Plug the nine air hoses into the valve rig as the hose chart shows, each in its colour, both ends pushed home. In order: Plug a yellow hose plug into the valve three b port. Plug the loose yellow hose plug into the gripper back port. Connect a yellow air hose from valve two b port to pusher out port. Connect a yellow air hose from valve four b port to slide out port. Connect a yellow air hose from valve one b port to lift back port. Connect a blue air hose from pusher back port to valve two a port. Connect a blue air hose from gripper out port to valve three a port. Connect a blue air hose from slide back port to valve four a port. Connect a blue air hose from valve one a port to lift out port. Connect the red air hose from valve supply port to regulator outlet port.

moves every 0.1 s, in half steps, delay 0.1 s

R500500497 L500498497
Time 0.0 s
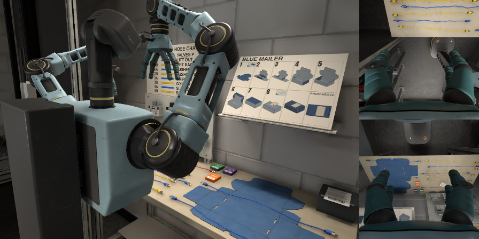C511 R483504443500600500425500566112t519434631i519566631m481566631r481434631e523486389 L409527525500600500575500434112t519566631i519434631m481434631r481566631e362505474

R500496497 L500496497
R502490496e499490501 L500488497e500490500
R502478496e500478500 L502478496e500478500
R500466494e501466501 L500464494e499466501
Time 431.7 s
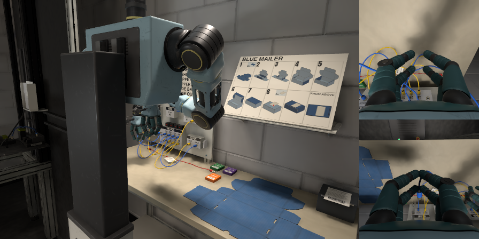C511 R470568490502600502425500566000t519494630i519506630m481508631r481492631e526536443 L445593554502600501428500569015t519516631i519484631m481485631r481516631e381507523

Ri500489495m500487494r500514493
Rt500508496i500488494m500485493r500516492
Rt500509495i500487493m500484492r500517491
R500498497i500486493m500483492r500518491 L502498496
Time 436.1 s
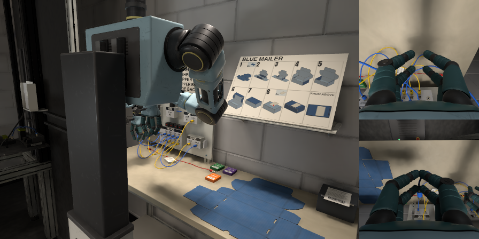C511 R470568490502600502424500566000t519494630i519506630m481507631r481492631e529532446 L445593553501600501428500569015t519516631i519484631m481485631r481516631e393542496

Rt500510495i500485492m500483491r500518490
Rt500511495i500484492m500482491r500519490 B501502500
Ri500483491m500481490r500521489 B502503500
Rt500510495i500485492m500483491r500518490 B503504500
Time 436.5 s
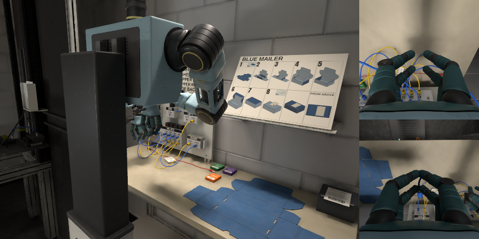C511 R470568490502600502424500566000t519495630i519506630m481507631r481492631e529532446 L445593553501600501428500569015t519516631i519484631m481485631r481516631e393542497

Rt500505498i500491496m500489495r500512495 B504505500
Rt500503498i500494497m500492496r500509496 B505507500
Rt500504498 B506507500
Rt500505498i500492496m500490496r500511495 B506507500
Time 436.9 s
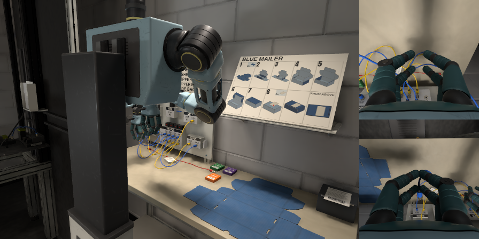C511 R469568494502600502424500566000t519494630i519506630m481508631r481492631e529532449 L444593557501600501428500569015t519516631i519484631m481485631r481516631e392542499

Rt500506497i500491495m500489495r500512494 B506508500
Rt500507497i500489495m500487494r500514493 B506509500
Rt500508497i500488495m500486494r500515493 B506509500
Rt500509496i500487494m500485493r500516492 B506508500
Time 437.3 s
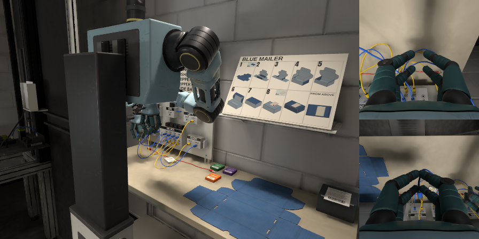C511 R468568498502600502424500566000t519494630i519506630m481507631r481492631e528532453 L444593561501600501428500569015t519516631i519484631m481485631r481516631e391542504

Ri500486493m500484492r500517491 B506507500
Rt500510495i500485492m500483491r500519490 B505507500
Rt500511495i500483491m500482490r500520490 B505507500
Rt500507497i500490495m500488494r500514494 B504506500
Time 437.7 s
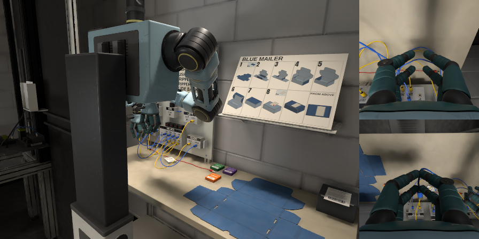C511 R468568502502600502424500565000t519495630i519506630m481507631r481492631e527532457 L443593565501600501428500569015t519516631i519484631m481485631r481516631e390542508

Rt500504499i500494497m500492497r500509496 B503504500
B502503500
Rt500505498i500492497m500490496r500511495
Rt500506497i500490496m500489495r500512494 B501501500
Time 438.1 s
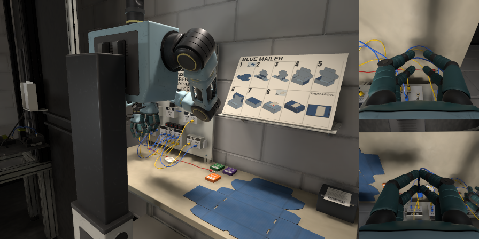C511 R467568504502600502424500565000t519494631i519506630m481508631r481492632e526532459 L442593567501600501428500569015t519516631i519484631m481485631r481516631e390542510

Rt500507497i500489495m500487494r500514494
Rt500508496i500488494m500486493r500515493 B502502500
Ri500487493m500485493r500516492 B502503500
Rt500509496i500486493 B503505500
